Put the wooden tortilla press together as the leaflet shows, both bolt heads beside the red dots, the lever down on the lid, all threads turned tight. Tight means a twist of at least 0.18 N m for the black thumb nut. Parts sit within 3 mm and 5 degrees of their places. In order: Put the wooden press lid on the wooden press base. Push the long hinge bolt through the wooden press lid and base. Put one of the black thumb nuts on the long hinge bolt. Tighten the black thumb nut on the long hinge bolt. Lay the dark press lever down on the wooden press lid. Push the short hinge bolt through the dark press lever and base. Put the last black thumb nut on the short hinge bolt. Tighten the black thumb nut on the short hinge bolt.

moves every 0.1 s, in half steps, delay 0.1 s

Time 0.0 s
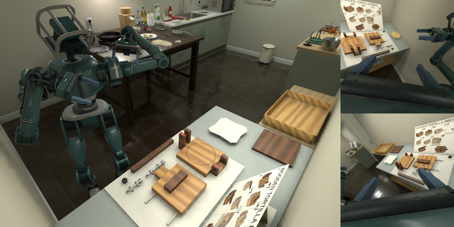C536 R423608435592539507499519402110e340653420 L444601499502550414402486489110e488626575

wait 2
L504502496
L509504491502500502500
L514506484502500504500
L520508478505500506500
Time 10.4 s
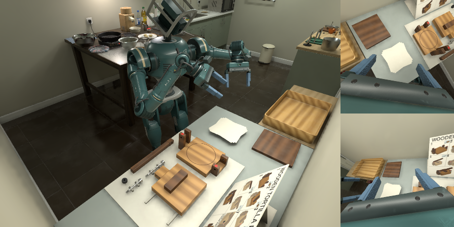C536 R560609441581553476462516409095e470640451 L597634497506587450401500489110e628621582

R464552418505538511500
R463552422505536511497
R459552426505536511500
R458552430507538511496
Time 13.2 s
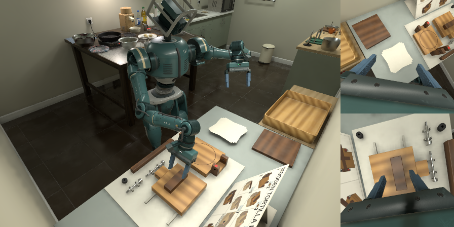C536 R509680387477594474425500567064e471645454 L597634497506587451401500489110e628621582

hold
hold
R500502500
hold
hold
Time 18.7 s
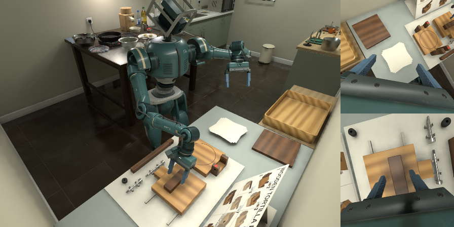C536 R508687387475594475425498567065e471647455 L597634497506587451401500489110e628621582

R498526502
R498526500
R500524500
R500520500
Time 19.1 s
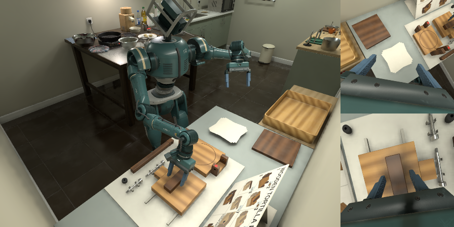C536 R508692387476594475425499567065e471649456 L597634497506587451401500489110e628621582

R500514500
hold
hold
R500500500500498500460
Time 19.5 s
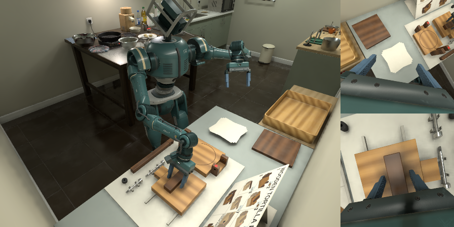C536 R508695387476594475425499567065e471650456 L597634497506587451401500489110e628621582

R500500500500498500460
R500500500500500500460
R500500500500500500460
R500500500500500500460
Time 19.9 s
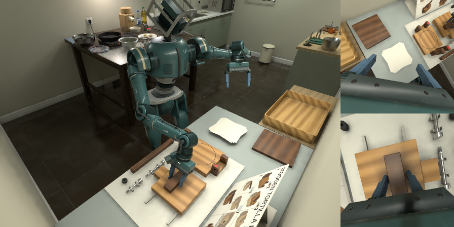C536 R508695387476594475425499566045e471650456 L597634497506587451401500489110e628621582

R500500500500500500490
R500500500500500500490
R500494500500500500490
R500486500
R500472500
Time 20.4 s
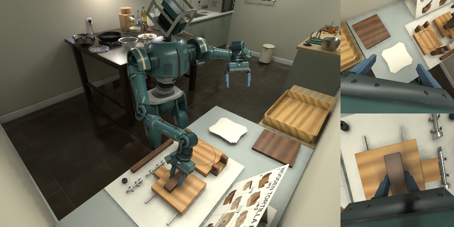C536 R508695387476594475425499566040e471650456 L597634497506587451401500489110e628621582

R502456500
R502456500
R502460500
R500474502
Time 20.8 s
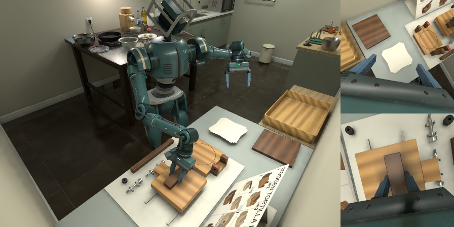C536 R508689387476594475425498566040e470648455 L597634497506587451401500489110e628621582

R500486502
hold
hold
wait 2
R502494500e489488491
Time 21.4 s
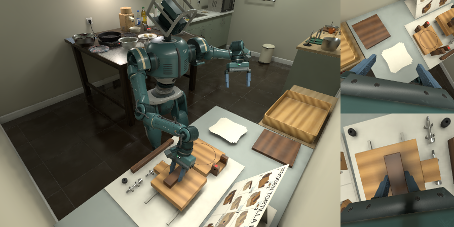C536 R508687387476594475425498566040e470647455 L597634497506587451401500489110e628621582

Re478478484
Re474472481
R500494502e476470483
Re478468482
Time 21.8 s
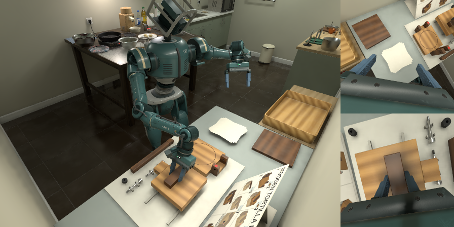C536 R508687387476594475425499566040e466642451 L597634497506587451401500489110e628621582

Re480468484
Re486466483
Re486464485
Re486464487
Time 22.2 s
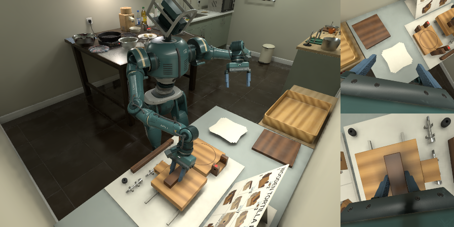C536 R508687387476594475425499566040e463637449 L597634497506587451401500489110e628621582

R502494502e492462487
Re495460489
Re495460491
Re493460493
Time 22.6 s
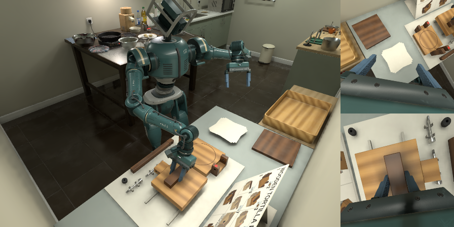C536 R508687387476594475425499566040e461629446 L597634497506587451401500489110e628621582

Re501462492
Re503460494
Re504462496
Re502472498
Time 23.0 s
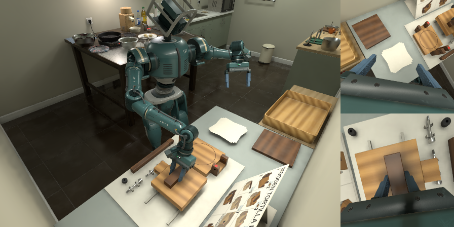C536 R508687387476594475425499566040e461619444 L597634497506587451401500489110e628621582

hold
hold
hold
R495482511500508500500
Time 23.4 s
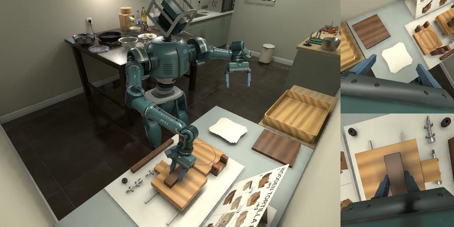C536 R508687387476594475425499566040e462618444 L597634497506587451401500489110e628621582

R490464521500516500500
R484442534498524498500
R479432545498532498500
R479432549500536500500e468464498
